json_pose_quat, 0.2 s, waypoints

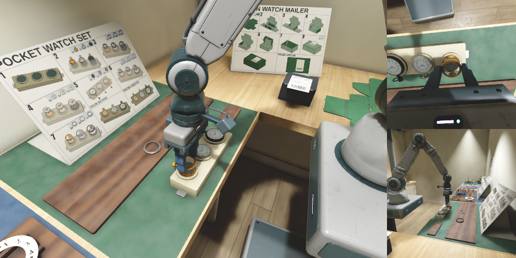R 455 143 77, 0 1 -100, 8 100 1, 44. Base. Camera 301 467 468, 31 -71 -64, -91 -41 2
{"arm": {"position": [0.455, 0.143, 0.077], "rotation": [0.000, 0.041, 0.999, 0.004], "gripper": 0.044}, "base": [0.000, 0.000, 0.000]}

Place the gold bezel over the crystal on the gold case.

{"arm": {"position": [0.455, 0.143, 0.075], "gripper": 0.039}}
